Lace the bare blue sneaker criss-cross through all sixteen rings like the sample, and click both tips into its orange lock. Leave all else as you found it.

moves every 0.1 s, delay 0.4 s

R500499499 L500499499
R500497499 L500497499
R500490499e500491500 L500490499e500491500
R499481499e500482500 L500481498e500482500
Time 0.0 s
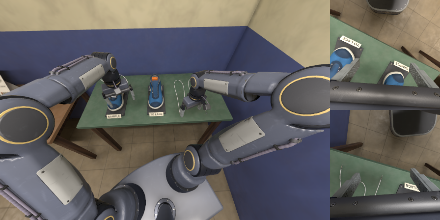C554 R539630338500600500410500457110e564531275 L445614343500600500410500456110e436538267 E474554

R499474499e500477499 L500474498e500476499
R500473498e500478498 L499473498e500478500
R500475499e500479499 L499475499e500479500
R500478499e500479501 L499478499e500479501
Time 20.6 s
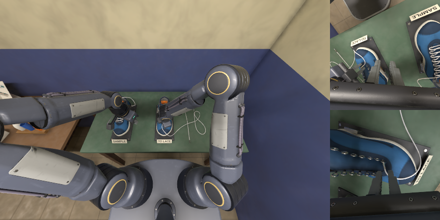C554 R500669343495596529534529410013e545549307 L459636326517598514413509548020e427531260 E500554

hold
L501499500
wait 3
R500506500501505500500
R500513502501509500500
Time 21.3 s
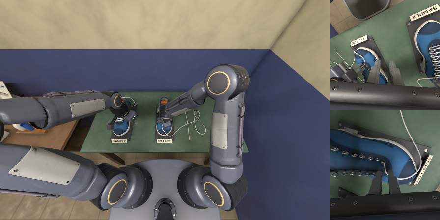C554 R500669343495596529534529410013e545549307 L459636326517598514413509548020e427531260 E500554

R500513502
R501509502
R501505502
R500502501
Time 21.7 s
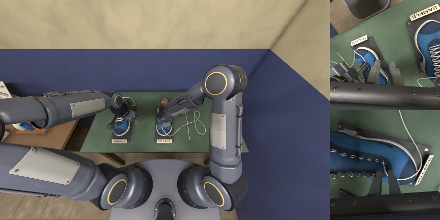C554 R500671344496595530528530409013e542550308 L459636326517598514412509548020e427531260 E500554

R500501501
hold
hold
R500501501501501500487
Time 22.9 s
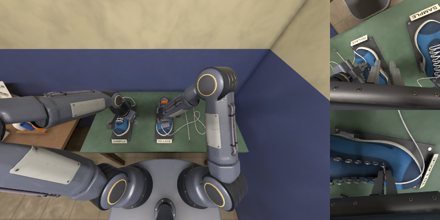C554 R500674345497595531526530408004e540552309 L459636326517598514412509548020e427531260 E500554

hold
R500499498495499506500
R499497498490498512500
R500495499487498516500
R501494499488497516500
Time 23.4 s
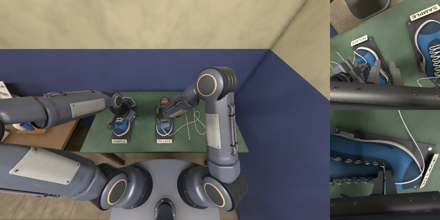C554 R500674345497595530526530408004e540552309 L459636326517598514413509548020e427531260 E500554

R500494500488497516500
R500494500489498515500
R501495501489500514500
R502496501490503514500
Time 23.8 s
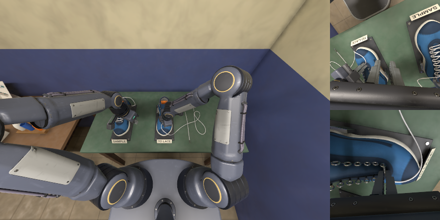C554 R500672345478596515524520405004e560557315 L459636326517598514413509548020e426531260 E500554

R502497501491504513500
R502497500491504511500
R503500500495501502500
R503502500500499493500
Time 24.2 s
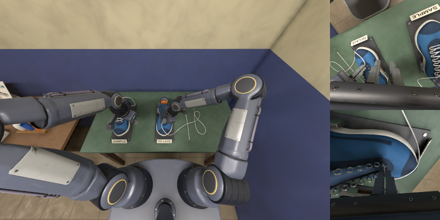C554 R500670346456590499519508402004e580569318 L459636326517598514413509548020e426531260 E500554

R504502499504498490500
R504501499506498492500
R503501499506498494500
R503501500506497495500
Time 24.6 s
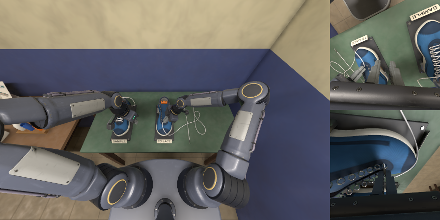C554 R501671346454589495518503402004e584574319 L459636326517598514412509548020e426531260 E500554

hold
hold
hold
R501500499500500500510
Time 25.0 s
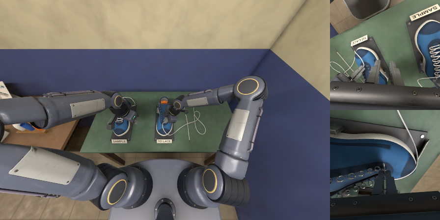C554 R502671346463593501522509403004e578568318 L459636326517598514413509548020e426531260 E500554

hold
hold
hold
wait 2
R500498499
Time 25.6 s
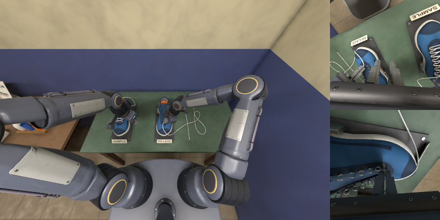C554 R502671346463593501522510403009e578567318 L459636326517598514412509548020e427531260 E500554

R500494499
R500490498
R501486498
R502486498501501499500
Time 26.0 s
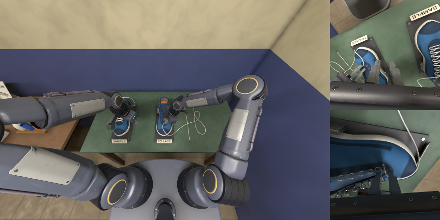C554 R502671346464593501522510403014e578567318 L459636326517598514413509548020e426531260 E500554

R508493499507506497500
R514501499512512494500
R516505499514513494500e462464481
R514505499513512494500e455469483
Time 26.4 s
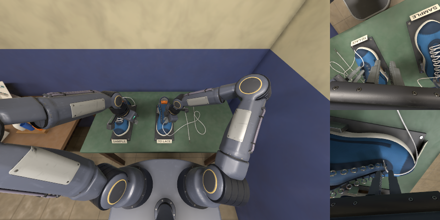C554 R503667346464593502522510403014e579564315 L459636326517598514413509548020e426531260 E500554

R512503499510510495500e452475483
R507500499e466484488
Re487494495
Re498500500
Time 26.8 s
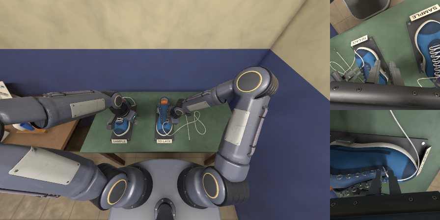C554 R509668346475593526506528404014e565551308 L459636326517598514413509548020e426531260 E500554

Re500501501
Re500501501
Re500501501
Re500501500
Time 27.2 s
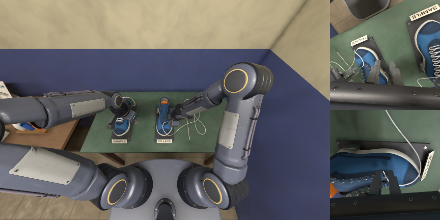C554 R510668346477593529503530405014e557547305 L459636326517598514412509548020e427531260 E500554

hold
R499503501501499500500
R498509505501497500500
R498512505500497500500
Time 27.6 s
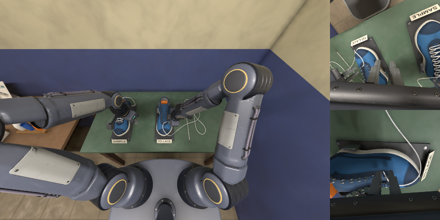C554 R510668346477593529503530405014e556547305 L459636326517598514412509548020e427530260 E500554

R498510503
R499506501
R499503500
hold
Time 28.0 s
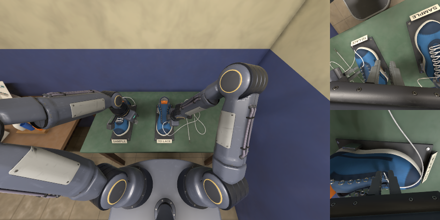C554 R510672347477593529506531405014e554549307 L459636326517598514413509548020e427531260 E500554

hold
R500500499500500501486
hold
hold
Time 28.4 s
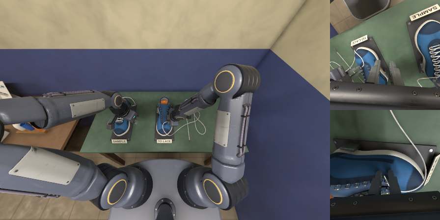C554 R509673348477593529506531405014e552550308 L459636326517598514413509548020e426531260 E500554

hold
hold
hold
R513496501500500499500 L524508496498495502500
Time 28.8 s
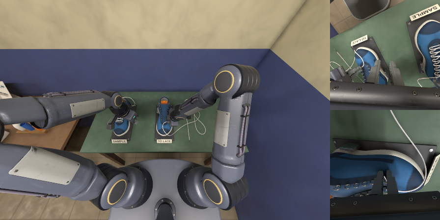C554 R509674348476593528506531405003e552550309 L459636326517598514413509548020e426531260 E500554

R526493500 L548516493495490504500
R538484497499502497500 L562520491494489505500
R542474492497503496500 L561519491494489505500
R543467488496503494500 L561520490494488505500
R544465486496502494500 L560520491495488505500
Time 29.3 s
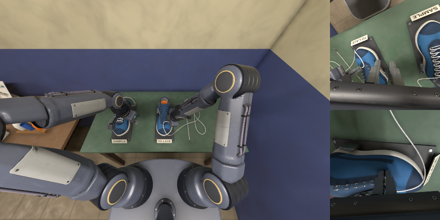C554 R513673348477593528507530405003e559550308 L465638325515598512410508543020e432530267 E500554

R544462485496503493500 L559523493496489504500
R545459484495504493500 L558525495496490503500
R545457484494504492500 L557527497497491502500
R545457484494503492500 L555529499498492501500
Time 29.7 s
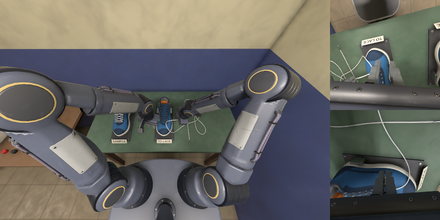C554 R528662345483595525505527404003e578545296 L490647322505600505404504528020e452532281 E500554

R545457484495503492500 L554531501499493500500
R545458484495504492500 L553532502500494499500
R545456484495504492500 L551533503500495499500
R545457485495504492500 L546533503500495499500
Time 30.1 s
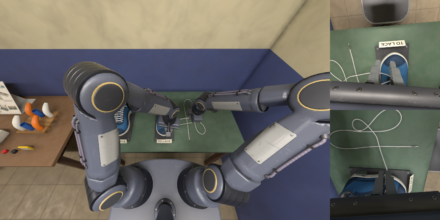C554 R547645339494598519503519402003e585537275 L514658320500600501401500514020e477540290 E500554

R545456485495504492500 L540534503500496499500
R546456484495504492500 L533535503501497499500
R545457484495504492500 L521535502501498499500
R545457484495504492500 L510533501
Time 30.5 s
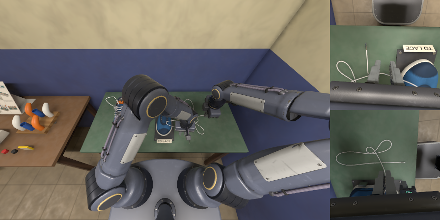C554 R568626332507599512499512401003e583532257 L537673321499600500400499505020e496554294 E500554

R545457485496503492500 L503521500
R546457485496503491500
R545458485496503490500
R546457485497503490500
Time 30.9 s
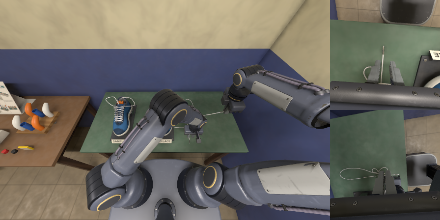C554 R587608325517598504495505400003e579531247 L548688322499600500400499501020e507568297 E500554

R546458485498502490500 L499499500
R546459485498502490500
R546458485498502489500
R546459486499501489500
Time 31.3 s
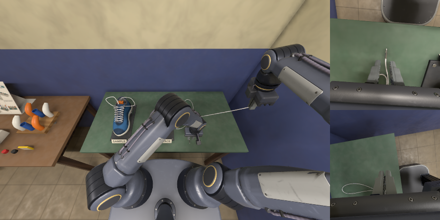C554 R607590319530595498491501400003e578530243 L548690322500600500400500501020e508569297 E500554

R546459486499501489500
R546459486499501489500
R545459486499501489500
R543461486499501489500
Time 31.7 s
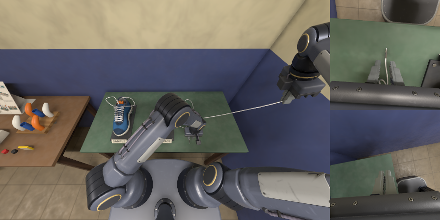C554 R626573314543590495489500401003e577530242 L548690322500600500400500501020e507569297 E500554

R543461486499502490500
R540464488499501491500
R535468489499501493500
R528474490
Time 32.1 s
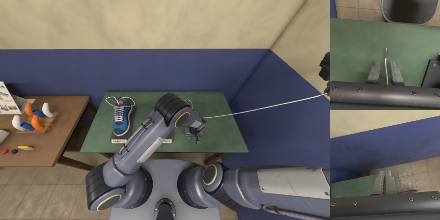C554 R643559309554584493488500401003e578531245 L548690322500600500400500501020e507569297 E500554

R517483493500500498500
hold
hold
R498499499500500499500
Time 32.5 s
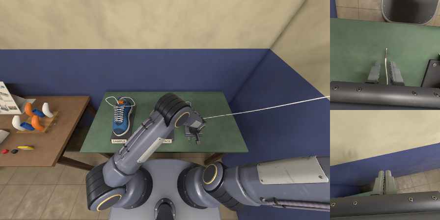C554 R661544304562578491486500401003e582532252 L548690322500600500400500501020e507569297 E500554

hold
hold
R498499499
hold
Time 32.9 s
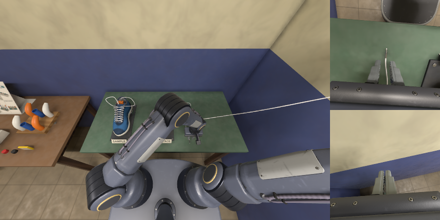C554 R663542303563577491486500401003e582532253 L548690322500600500400500501020e507569297 E500554

R497499499
L498499499
hold
hold
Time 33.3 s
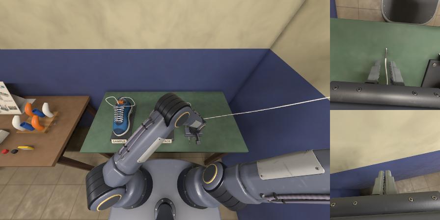C554 R663542303564577491486500401003e582532253 L548690322500600500400500501020e507569297 E500554

hold
hold
hold
L499511500500499500500
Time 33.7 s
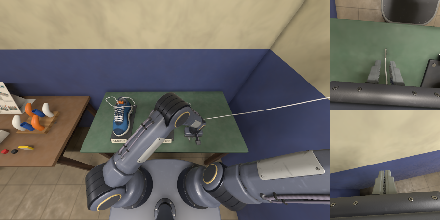C554 R662542304564577491486500401003e582532253 L547690322500600500400500501020e507569297 E500554

L499521500
L498521500
L499511500
L499506500
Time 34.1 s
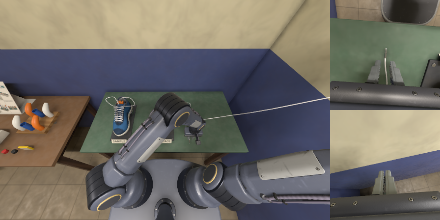C554 R662542304564577491486500401003e582532253 L547690322500600500400500501020e508570297 E500554

hold
hold
L499500499500500500480
hold
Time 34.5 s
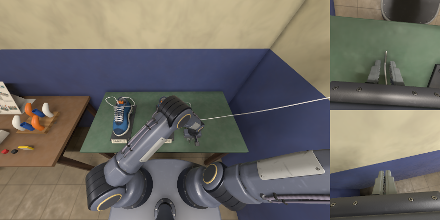C554 R662542304564577491486500401003e582532253 L547698323500600500400500500020e510574299 E500554

hold
hold
hold
hold
hold
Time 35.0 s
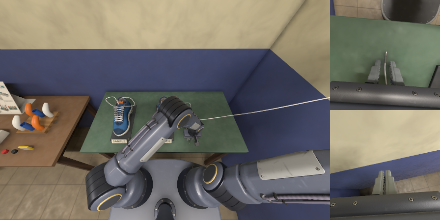C554 R662542304564577491486500401003e582532253 L547698323500600500400500500012e510575299 E500554

hold
L491482507
L482464514
L479456517501504499500
